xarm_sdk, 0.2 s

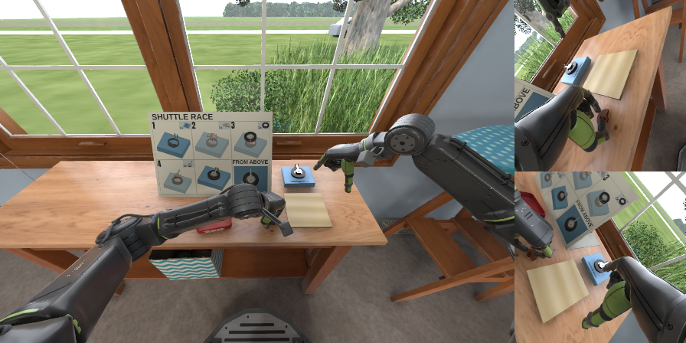R 480 -231 136, 1 0 -100, 81 58 1, 72, tips 15 -12 123, 15 105 124, 6 44 74, -10 40 66, -21 39 59. L 409 -55 10, 1 -1 -100, -76 65 -1, 6, tips 18 -32 107, 18 -62 107, 7 -44 74, -10 -40 66, -22 -39 59. Base. Camera 105 -2 507, 74 0 -68, -1 -100 0
right.set_servo_cartesian([480.2, -230.7, 136.4, 179.7, 0.4, 125.6])
right.set_gripper_position(633)
right.move_thumb(15.2, -12.0, 122.9)
right.move_index(15.4, 105.0, 124.0)
right.move_middle(6.4, 44.0, 73.7)
right.move_ring(-9.7, 40.1, 65.7)
right.move_little(-21.5, 38.9, 59.3)
left.set_servo_cartesian([409.3, -55.0, 10.1, -179.4, 0.0, -130.6])
left.set_gripper_position(55)
left.move_thumb(17.5, -31.6, 106.6)
left.move_index(18.2, -62.0, 107.4)
left.move_middle(6.6, -43.6, 73.8)
left.move_ring(-9.7, -40.3, 65.6)
left.move_little(-21.6, -39.0, 59.1)
base.move(0.0, 0.0, 0.0)

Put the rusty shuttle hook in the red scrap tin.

right.set_servo_cartesian([480.3, -230.9, 136.3, 179.7, 0.4, 125.6])
right.move_thumb(15.9, -11.6, 123.0)
right.move_index(15.4, 106.0, 123.9)
right.move_middle(6.4, 44.0, 73.8)
right.move_ring(-9.8, 40.0, 65.5)
right.move_little(-21.2, 38.8, 59.1)
left.set_servo_cartesian([409.1, -55.8, 5.0, -179.4, 0.0, -131.4])
left.set_gripper_position(60)
left.move_thumb(17.5, -31.0, 106.4)
left.move_index(18.3, -61.1, 108.1)
left.move_middle(6.6, -43.5, 73.8)
left.move_ring(-9.8, -41.1, 64.9)
left.move_little(-21.5, -39.2, 58.6)
base.move(-0.2, -0.2, 0.0)
